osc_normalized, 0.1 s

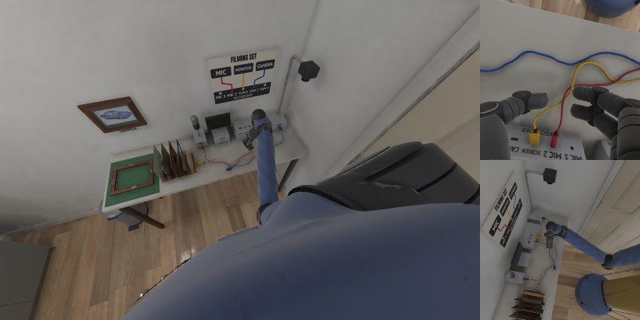R 665 -458 69, 2 -1 -100, 7 100 -1, 34, tips 0 -29 159, 15 28 160, -15 27 160. Base. Camera 117 -40 932, 48 -26 -84, -48 -87 0

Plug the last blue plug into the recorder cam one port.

[-0.033, 0.142, -0.008, 0.000, 0.000, 0.000, 0.56, 0.000, 0.000, 0.000, 0.000, 0.000, 0.000, 0.000, 0.000, 0.000, 0.000, 0.000, 0.000]
